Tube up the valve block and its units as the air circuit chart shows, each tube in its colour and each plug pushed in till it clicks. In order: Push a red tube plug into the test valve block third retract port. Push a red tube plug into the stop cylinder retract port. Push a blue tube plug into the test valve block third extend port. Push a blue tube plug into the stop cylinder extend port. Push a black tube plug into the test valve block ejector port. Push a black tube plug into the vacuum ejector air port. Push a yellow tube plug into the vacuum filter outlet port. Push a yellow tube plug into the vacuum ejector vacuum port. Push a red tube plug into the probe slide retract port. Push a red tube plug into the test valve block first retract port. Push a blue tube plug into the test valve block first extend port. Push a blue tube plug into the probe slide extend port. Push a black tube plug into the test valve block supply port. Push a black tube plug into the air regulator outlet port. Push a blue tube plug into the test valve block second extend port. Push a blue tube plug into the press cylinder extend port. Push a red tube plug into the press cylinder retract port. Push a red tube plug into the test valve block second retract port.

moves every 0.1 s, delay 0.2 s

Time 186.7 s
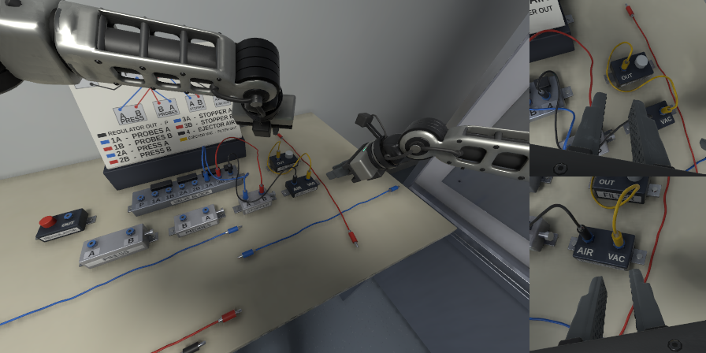C545 R548594345457580542569499572024e619534269 L501563350511579561598500482024e429508302 E500545

R509505482485512487500 L448495468492512502500
R509507481481515486500 L449498469491513503500
R509507481478516485500 L454502472491513504500
R509507481477516486500 L460503475491514504500
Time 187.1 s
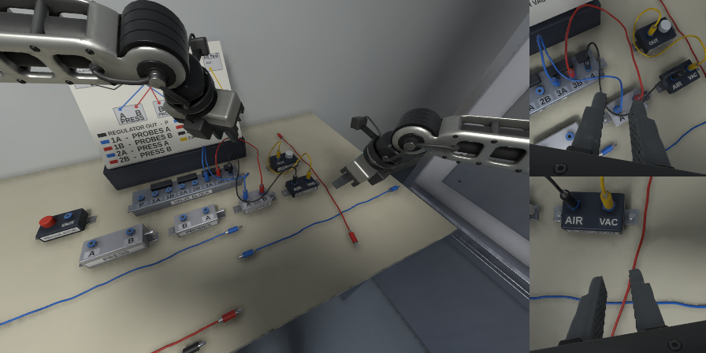C545 R552596336482595527582500557024e616530274 L476559335518586548593501464024e398508286 E500545

R508507481476517488500e478493524 L464504477491514504500e472509470
R506506481475517489500 L466505478492514504500e477509472
R505505480474517491500 L466508479492513505500e480510474
R505506480474516493500 L465512479493513505500
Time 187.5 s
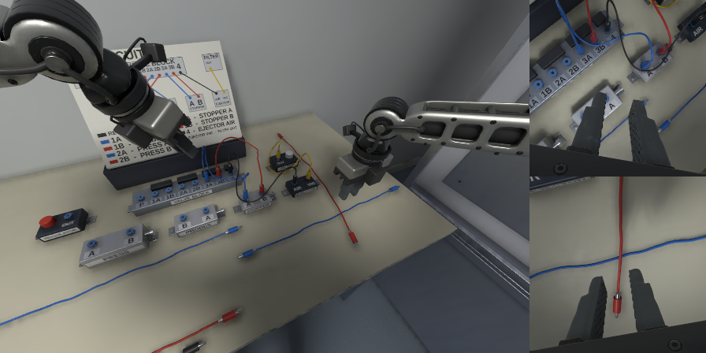C545 R555599327503600492594500534024e606528285 L460560324521592533583500445024e384512272 E500545

R504508481477514495500 L466519479494512505500
R503508483481512496500 L467525480494510505500
R502507487486509497500 L475524485496507504500
R502505492492505499500 L484519491498504502500
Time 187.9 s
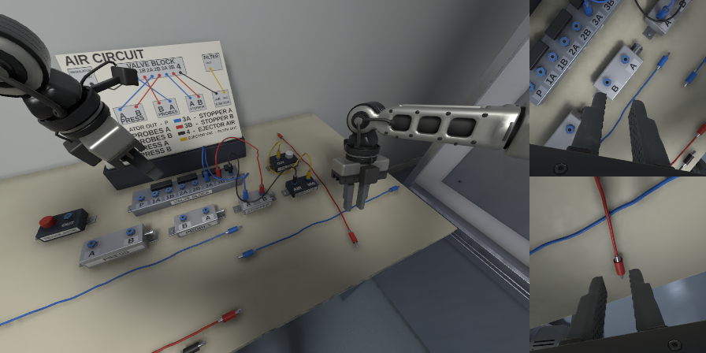C545 R557602319505590457599500512024e600532290 L444568315519596521572500431024e376519261 E500545

R501503496497502500500 L492511495
R500501499499501500500
hold
hold
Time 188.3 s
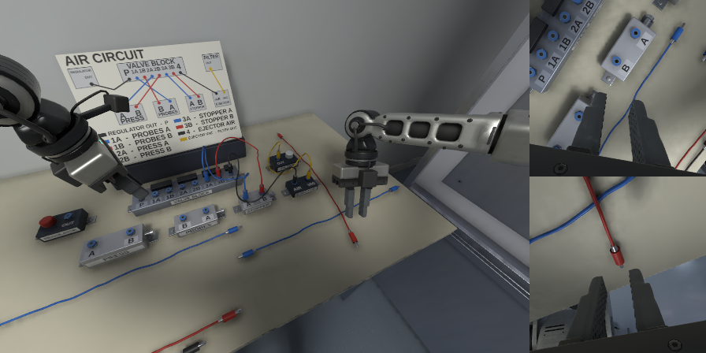C545 R557603316503586450600500507024e599533291 L440573313518597518570500428024e374522257 E500545

R501505494495498500500
R502510488490497499500
R502515485486497498500
R501517485485497498500
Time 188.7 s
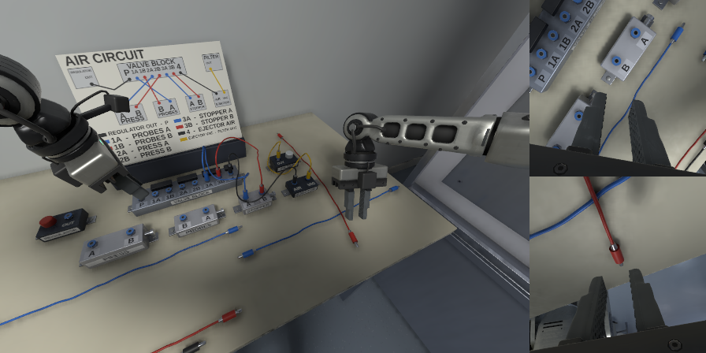C545 R558605314505582443600500509024e597535292 L440573313518597518570500428024e374522257 E500545

R501519489489498499500
R501520495495499500500
R501517499497499500500
R500512500
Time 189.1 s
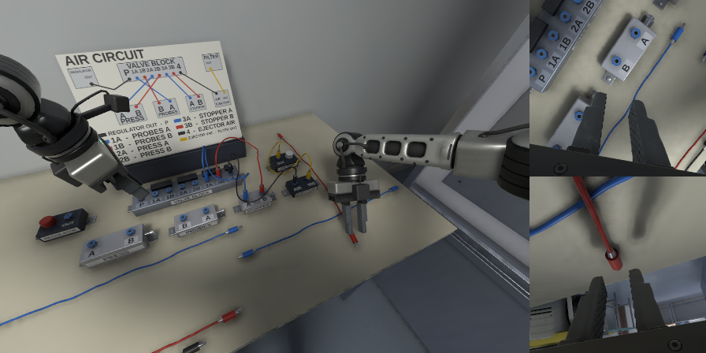C545 R558614309508572431599500512024e592543294 L440573313518597518570500428024e374522257 E500545

R500506500500500499500
hold
hold
hold
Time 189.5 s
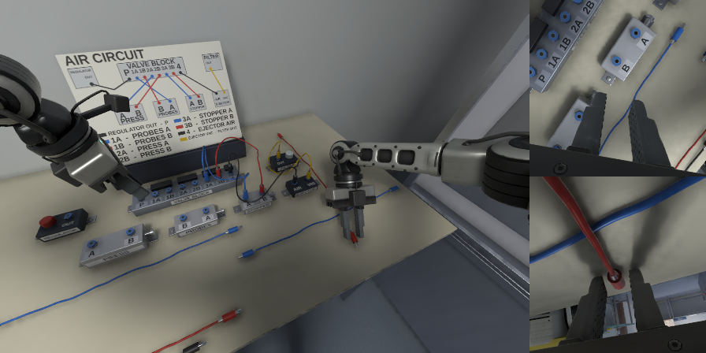C545 R558617309509571430599500512024e590545295 L440573313518597518570500428024e374522257 E500545

R500500500500500500476
hold
hold
hold
hold
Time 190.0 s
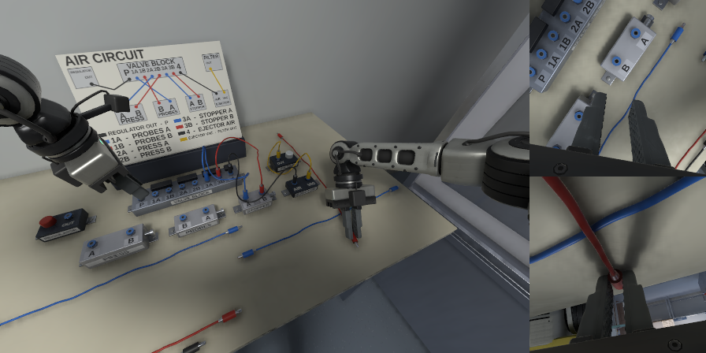C545 R558617309509571430599500512012e590545295 L440573313518597518570500428024e374522257 E500545

hold
R500488501501500501500 L484503498498500502500
R500473501503500501500 L467507496497501503500
R503457501507500501500 L458508494496501504500
R507445500509500501500 L457508494496501505500
R511439500510501501500 L465506495497501504500
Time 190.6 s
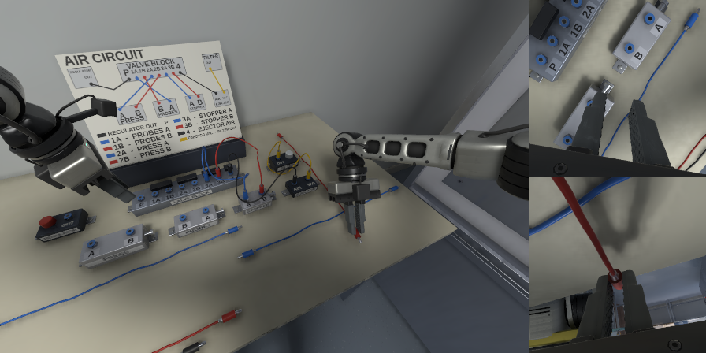C545 R559606309508575434599500513012e596538293 L428576311515598514569500428024e372525250 E500545

R513438500511501502500e526464479 L475505496497500503500
R515438500512500502500e522459477 L479504497497500502500
R515438500512500502500e518459475 L479504497498500502500
R515438500512500501500e514462474 L480504497498500503500
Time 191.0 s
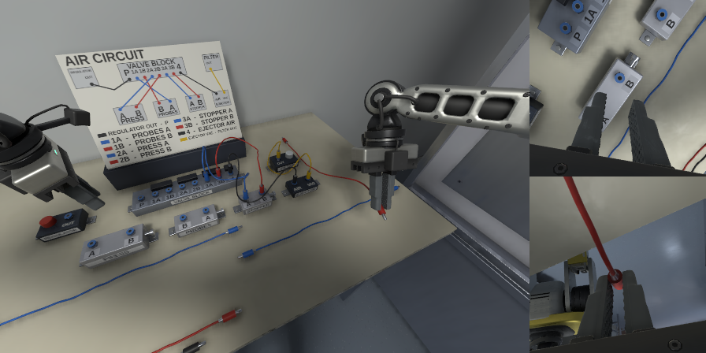C545 R563582309506585447599500512012e605526286 L416578310511599510568500427024e371528245 E500545

R515437500512500501500e510463474 L480504498498501503500
R514437500512500502500e507463473 L479504498498501502500
R512437499511500502500e503467475 L479504497498500502500
R503437495509502501500e497468479 L478504496498500502500
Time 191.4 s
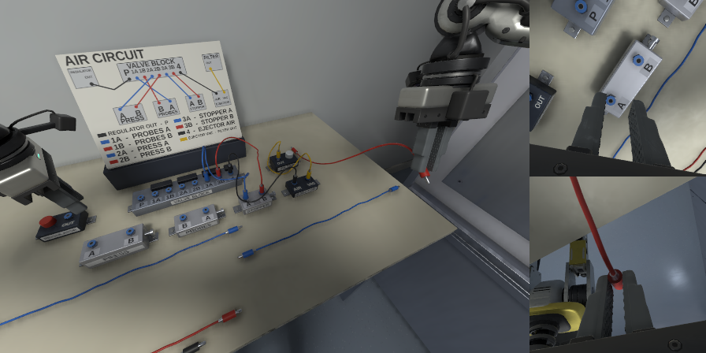C545 R571551309504594467599500512012e612505270 L406580309507600507568500426024e370529241 E500545

R490441491505504500500e489465484 L478504497498500503500
R470453483499507500500e479464494 L479504497498500503500
R452468477492509499500e473470503 L482504498498501502500
R443482474488510500500e470477512 L486503499
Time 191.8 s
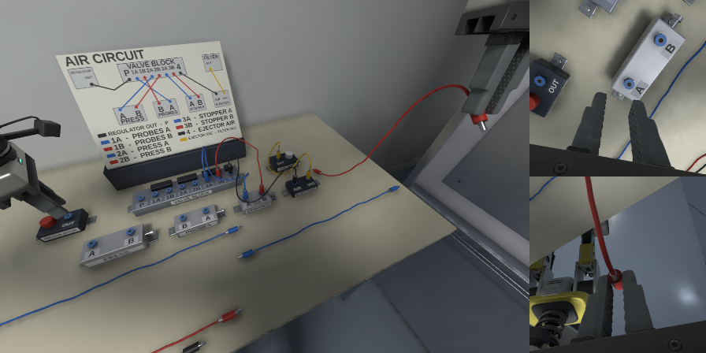C545 R566526305501597474600501505012e608489264 L396582308503600504568500426024e370530238 E500545

R438492474485511501500e469483516 L489502499499500501500
R436497473484512501500e468486517 L490501498
R435499473483512502500e468489517 L490501499499500501500
R435501474484511503500e471496519 L491502499499500502500
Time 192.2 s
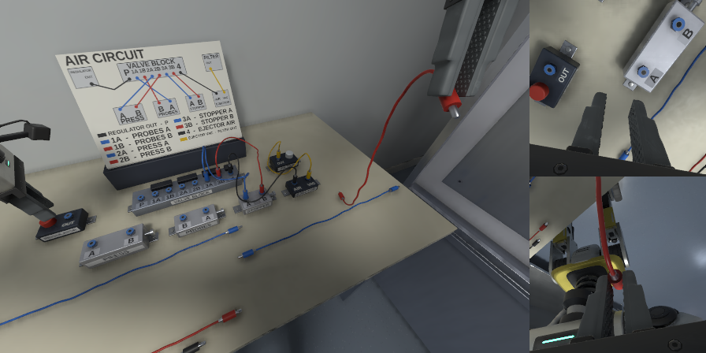C545 R539520294495589455599500489012e594480269 L391582307502600502567500426024e370531237 E500545

R436506474485511504500 L492502499
R438515475487511504500 L493501499
R441524477490511503500 L494501499499500501500
R447535479493511503500 L496501499
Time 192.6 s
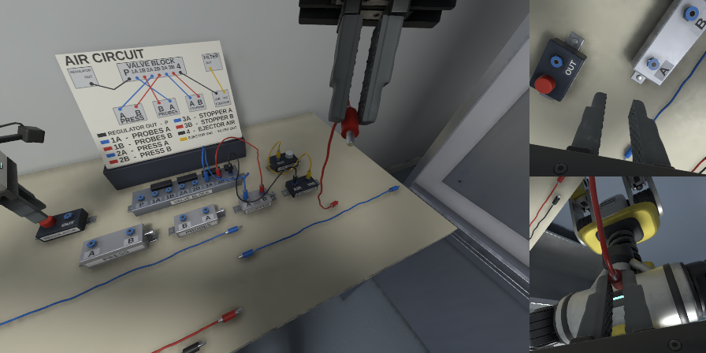C545 R511522283483577439596500473012e581479277 L387583307500600501567500426024e370531236 E500545

R453544482495510503500e477507516 L498500500
R459551484497509502500 L499500500
R462555486499508501500
R464556487500507501500
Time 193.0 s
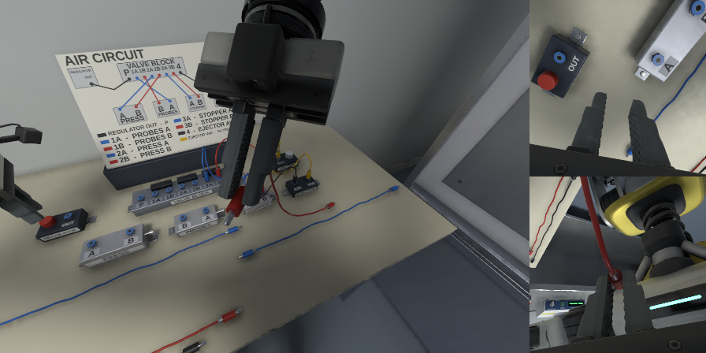C545 R490541275472571436591500460012e570482285 L386583306499600500567500426024e370531236 E500545

R465557486501507501500
R465557486501508500500
R465557486500508500500
R464556486500507501500
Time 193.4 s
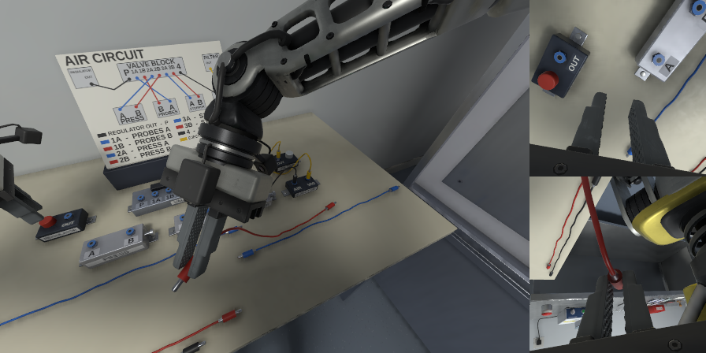C545 R474565269465571439587499450012e556491293 L386583306499600500567500426024e370531236 E500545

R465556486501507501500
R466554487501507501500
R468551488501507501500
R474544489501506501500
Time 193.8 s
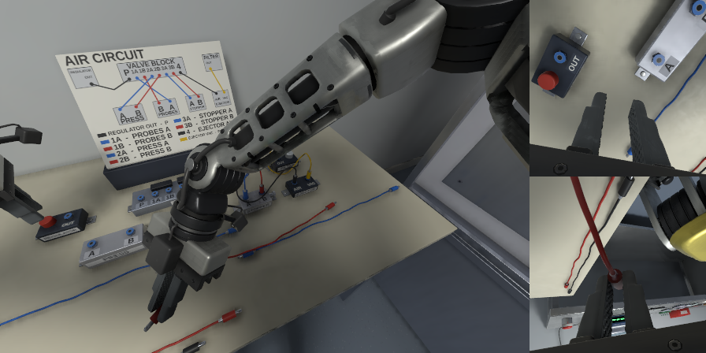C545 R459589263459571443581499441012e538505299 L386583306499600500567500426024e370531236 E500545

R480537491500505500500
R486533494500503500500e486532501
R490531496e495534503
R495528498500501501500e497531502
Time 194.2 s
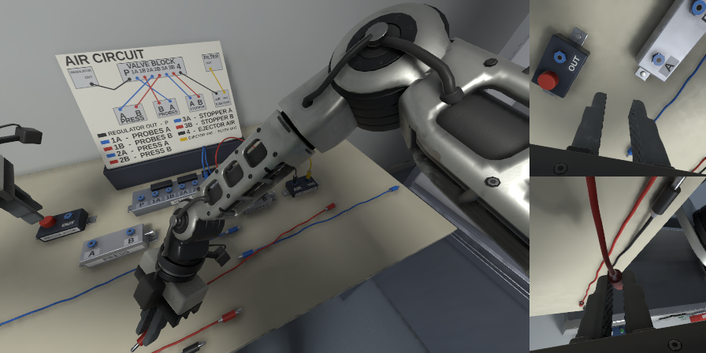C545 R450606260455571446577500436012e528520299 L386583306499600500567500426024e370531236 E500545

R498524498e499524501
R500514499e500514501
R500504500e500504500
Re500499500
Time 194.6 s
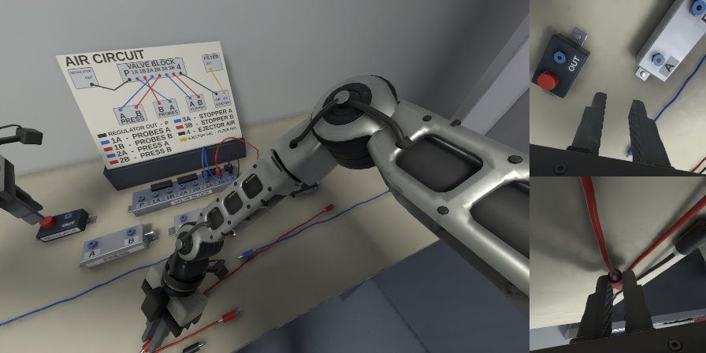C545 R448616259454571446576500435012e527531300 L386584306499600500567500426024e370531236 E500545

hold
hold
Re503503501 Le499500500
R500499500500500500512
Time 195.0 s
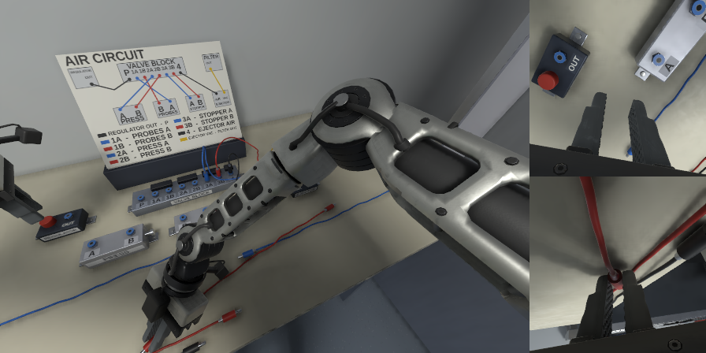C545 R448616259454571447576500435012e527531300 L386583306499600500567500426024e370531236 E500545

hold
R500500500
hold
R501498501
